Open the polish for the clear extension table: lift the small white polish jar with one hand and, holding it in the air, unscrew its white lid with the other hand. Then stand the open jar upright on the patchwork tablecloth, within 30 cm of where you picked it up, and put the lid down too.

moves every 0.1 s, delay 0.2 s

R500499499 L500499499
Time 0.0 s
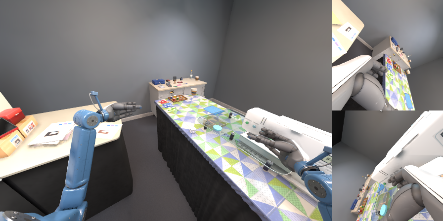C529 R624598365449506586585519549136t521485675i530648677m506649678r482650673l460647646e623658208 L451580411590510543543469416136t521515675i530352677m506351678r482350673l460353646e395658298

hold
Ri501500500m501500500r500485502l500497502
Ri503500500m502500500r501441491l502469509
Ri503500500m503500500r502417458l509424494
Rr503432425l510415454
Rr502470436l506448436
Rl501487452
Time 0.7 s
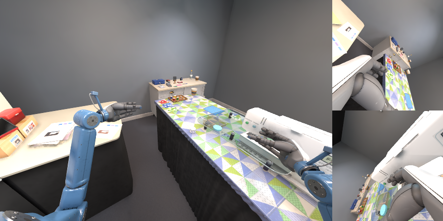C529 R624599365449506586585519549136t521485675i533648677m509649678r484562628l468568636e623658208 L451580411590510542543468416136t521515675i530352677m506351678r482350673l460353646e395658298

Rr501500492l500501483
Rr501500497l501500495
Rr500501498l501500497 Li499500500m500502500
Rl501500497 Li497500500m500527498r500515502l500503502
Li494500500m501563479r501559491l502531509
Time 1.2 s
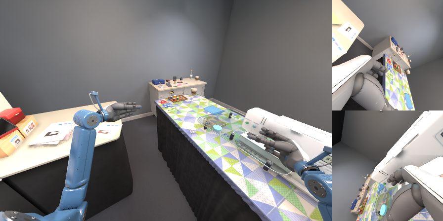C529 R624599365449506586585519549136t521484675i533648677m509649678r486557594l470554587e623658208 L451580411590510542543468416136t521515675i529352677m506353678r482351673l460353646e395658298

Rl501501498 Li493500499m502576446r502583458l509576494
Lm503553440r503568425l510585454
Rl500501499 Lm502521459r502530436l506552436
Ll501513452
Lm500501491r501500492l500499483
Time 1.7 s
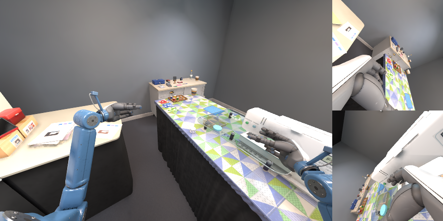C529 R624599365449506586585519549136t521484675i533648677m509649678r486557593l470555585e623658208 L451580411590510543543468416097t521516675i522357678m509438613r485443599l470447598e395658298

Ri501498501 Li500499500m500500493r501500497l501498492
R493498501498499499500t500504501i501493501m500496500 L506502500t500497501i500502500l501499495
R482498506494497497500t500507502i500490501m500493500 L515508501501500502500t500493501i500506500
R472497512490495494500t500509501i500490500m500490500 L526516504501499503500t500490501i500509500
R465498516487494491500t500510501i500491500m500490500 L534522506501499504500t500490501i500509500
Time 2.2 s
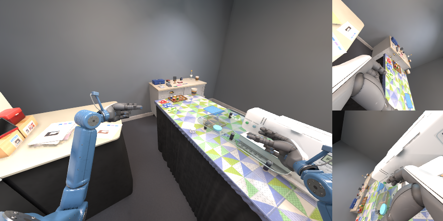C529 R621598367448510585584520550134t521488676i534640678m509645678r486557593l470555585e624657211 L454581412590511542544469415092t522512676i522360678m509438605r486443594l470445585e396659298

R465499519485495489500t500510500i500490500m500489500 L539524507502499504500t499490500i499509500
R467500520484496488500t500510500i500490500m500489500 L540523506502499504500t500490500i500510500
R468501522483496489500t500509500i500490500m500489500 L540523506501499504500t500490500i500510500
R467502525482495491500t500509500i500490500m500490500e511471563 L540523506501499504500t500490500i500510500
R465502526482495493500t500509500i500489500m500490500e504470567 L540523506501499504500t500489500i500510500
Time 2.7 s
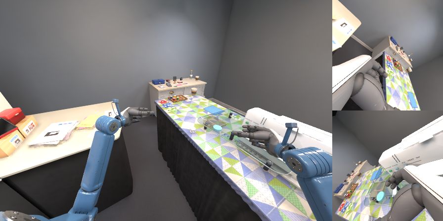C529 R601601378446544572584519551097t522506677i534623678m509626678r486557593l470555585e633648235 L476595416588517544547475415064t522494677i522378678m509438605r486443594l470445585e408664296

R462501526482496493500t500509500i500496500m500490500e496470569 L540523506502499504500t500490500i500505500
R461501524481498493500t500509500i500496500m500495500 L540523506502499504500t500498500i499500500
R461500522482499492500t500501500i500500499m501500500 L539523506501499504500t501487499i501516498m500500498r500499498l500500498
R463500519482501491500t500512499i500490499m500493499r500500498l501500498 L539523506501499504500t500501500i500502500m500500501r499500500l501500500
R465501517483503490500t500499499i500499500m500498500r500500501l500500499 L540522506501499503500t500499500i500499500m500500501e522503500
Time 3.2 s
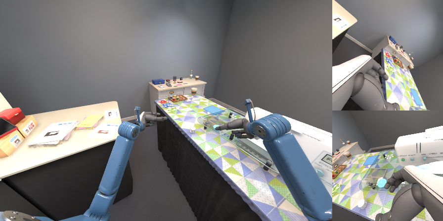C529 R582604390451570552585525547078t522516677i533614678m509616678r486557593l470555585e630633269 L496608419586523546550481416042t522479677i522393677m509438604r486443593l470445584e422668294

R470501513485504491500t500502499m500498500r500500501 L536520505501499503500t499501500m500500501r500500501l500500501e505498505
R477501509488504492500t500498500 L529517504501500503500t500498500e500497506
R481500507491504493500i500501500e490472529 L523514503501500503500t500499500e507499504
R482500507491504494500e509454525 L523514503501500502500e511500503
R484501506491505494500e520437523 L525513503501499502500e503497508
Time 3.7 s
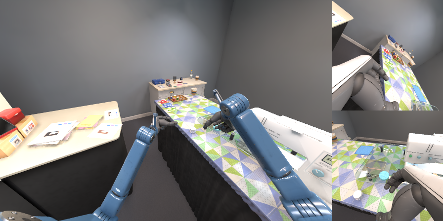C529 R570606395466586537591522534072t522520676i534613678m509613678r486557594l469555584e620618291 L513618422584526547552486416046t521480677i521387678m509438606r486443594l469445585e428669294

R487501506491505494500e518432522 L525515504501499503500e501496510
R486502505490505495500e508434522 L524515504501499503500e509499507
R485502506489505494500e498434524 L526517504501500503500e512499507
R483502506489506493500e487434526 L529519505501500504500e507496512
R482502507488508493500e477433527 L531521506501499504500e508495513
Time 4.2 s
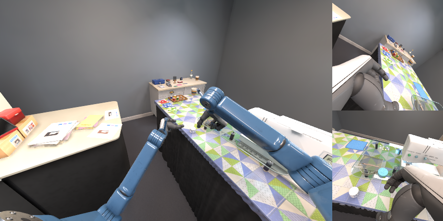C529 R563608398478594525596517522072t522520677i534613678m509613678r486557594l469555584e625585304 L525626425583529548553490416046t521480677i521387678m509438606r486443594l469445585e431668297

R481503507487509492500e465435527 L534524507501499505500e507493517
R483503507487509491500e457442525 L534526507502499505500e510494515
R485503506489509492500e455453521 L529525507502499505500e507492517
R488502504491507493500e459465516 L523522505501499505500e504492516
R492500502493505495500e466476512 L516516504501499504500e505494512
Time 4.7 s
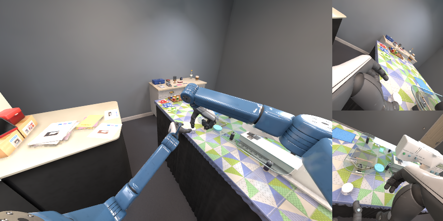C529 R555612402496600505600504502072t522520677i534613678m509613678r486557594l469555584e608554316 L543641429579535551555497417046t521480677i521387678m509438606r486443594l469445585e435665303

R495500500496503497500e476486508 L510511501501500503500e507498505
R498499499498502499500 L505504500
hold
hold
hold
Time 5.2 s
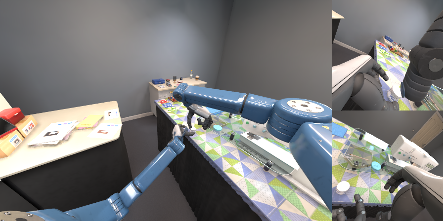C529 R553612402500600499600500497072t522520677i534613678m509613678r486557594l469555584e598547320 L546645430577537551555500417046t521480677i521387678m509438606r486443594l469445585e436664305

hold
hold
R501498497 L500497498
hold
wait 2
R510495501e500490499 L506506503t500498500i500502500
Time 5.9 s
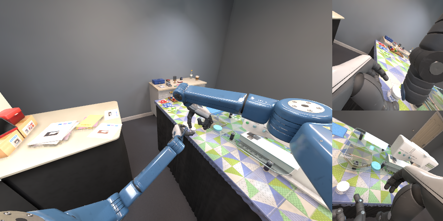C529 R553612402500600500600500497072t522520677i534613678m509613678r486557594l469555584e599547319 L546645430577537551555500417046t521480677i521387678m509438606r486443594l469445585e436664305

R518492504e504481496 L512514509e505494512
R524490506e505478495 L516519513t500492499i500507499m500500498r500500498l501500498e504490519
R522492505e504480495 L516519514t500497500i500502500m501500500r499500500l501500500e507491517
R516493503e501484497 L516516511t500494500i500506500m500500499r500500499l500500499e508491516
R509494500e498490498 L513512508t500502500i500498500m500500501r500500501l500500501e505489518
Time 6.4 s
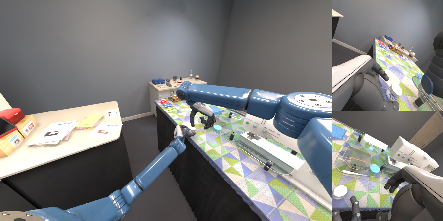C529 R561609404500600500600500497072t522520677i534613678m509613678r486557594l469555584e601538317 L551652435577537551555500417038t522475676i521392677m509438604r486443593l470445584e438662310

Re497496500 L508506506i500498500e503491515
L505504503
hold
hold
Lt498501500
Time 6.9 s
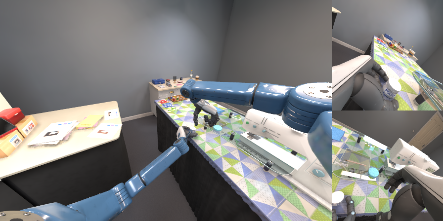C529 R564608405500600500600500497072t522520677i534613678m509613678r486557594l469555584e601534316 L556656438577537552555500417040t523476676i521391678m509438605r486443593l470445585e439659315

Lt499496500i500503500
Lt499495500i500504500
Lt499495500i500504500
Lt499495500i500504500
Li499504500
Lt498496500i499504500
